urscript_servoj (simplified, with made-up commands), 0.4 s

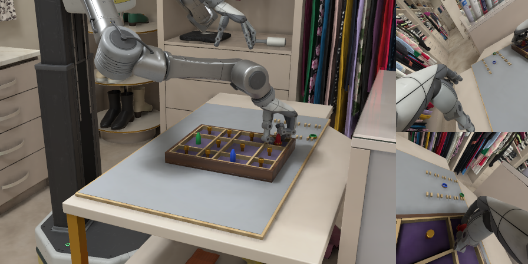R joints 28 45 -45 88 54 -44 -2, 659 -284 43, 0 0 -100, 79 61 0, 11, tips 17 32 123, 18 70 124, 7 47 79, -11 43 71. L joints 33 35 -58 141 12 -110 76, 476 105 242, 0 0 -100, -100 0 0, 104, tips 9 10 133, 25 -112 135, 6 -113 135, -11 -113 131. Torso joints 785. Base. Camera 701 -1606 563, -19 92 -35, 98 20 0
right: servoj([0.4967, 0.7910, -0.7777, 1.5381, 0.9424, -0.7651, -0.0398])
right: rq_move(229)
right: set_thumb([0.017, 0.032, 0.123])
right: set_index([0.018, 0.070, 0.124])
right: set_middle([0.007, 0.047, 0.079])
right: set_ring([-0.011, 0.043, 0.071])
left: servoj([0.5751, 0.6165, -1.0198, 2.4541, 0.2114, -1.9177, 1.3346])
left: rq_move(0)
left: set_thumb([0.009, 0.010, 0.133])
left: set_index([0.025, -0.112, 0.135])
left: set_middle([0.006, -0.113, 0.135])
left: set_ring([-0.011, -0.113, 0.131])
set_torso([0.785])
set_base([0.000, 0.000, 0.0000])

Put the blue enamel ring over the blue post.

right: servoj([0.5133, 0.8219, -0.7584, 1.6218, 0.9333, -0.8301, 0.0198])
right: set_thumb([0.017, 0.033, 0.123])
